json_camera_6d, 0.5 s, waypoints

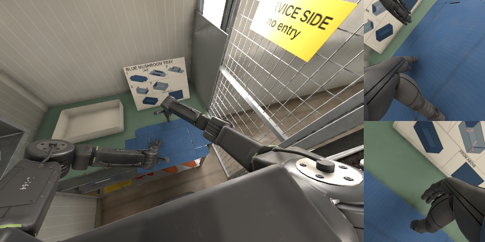R -95 -18 816, 5 73 68, -26 -64 72, 45, tips 13 11 105, 17 68 106, 3 69 106, -10 69 102, -23 70 92. L -138 195 717, -1 62 79, 5 78 -62, 81, tips 13 12 103, 20 -115 88, 3 -129 85, -8 -110 93, -31 -101 75. Base. Camera 701, 0 -58 -81
{"right": {"position": [-0.095, -0.018, 0.816], "rotation": [-0.965, 0.213, -0.156, -0.258, -0.644, 0.720], "gripper": 0.045, "thumb": [0.013, 0.011, 0.105], "index": [0.017, 0.068, 0.106], "middle": [0.003, 0.069, 0.106], "ring": [-0.010, 0.069, 0.102], "little": [-0.023, 0.070, 0.092]}, "left": {"position": [-0.138, 0.195, 0.717], "rotation": [0.999, -0.038, 0.037, 0.052, 0.785, -0.618], "gripper": 0.081, "thumb": [0.013, 0.012, 0.103], "index": [0.020, -0.115, 0.088], "middle": [0.003, -0.129, 0.085], "ring": [-0.008, -0.110, 0.093], "little": [-0.031, -0.101, 0.075]}, "base": [0.000, 0.000, 0.000]}

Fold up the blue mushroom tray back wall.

{"right": {"position": [-0.088, 0.009, 0.804], "rotation": [-0.965, 0.214, -0.151, -0.245, -0.537, 0.807], "gripper": 0.046, "thumb": [0.013, 0.011, 0.105], "index": [0.017, 0.068, 0.106], "middle": [0.003, 0.069, 0.105], "ring": [-0.010, 0.069, 0.102], "little": [-0.023, 0.070, 0.092]}, "left": {"position": [-0.137, 0.200, 0.721], "rotation": [0.999, -0.039, 0.032, 0.049, 0.885, -0.462], "gripper": 0.081, "thumb": [0.013, 0.011, 0.103], "index": [0.021, -0.115, 0.088], "middle": [0.003, -0.128, 0.086], "ring": [-0.009, -0.105, 0.097], "little": [-0.031, -0.101, 0.075]}, "base": [0.000, 0.000, 0.000]}
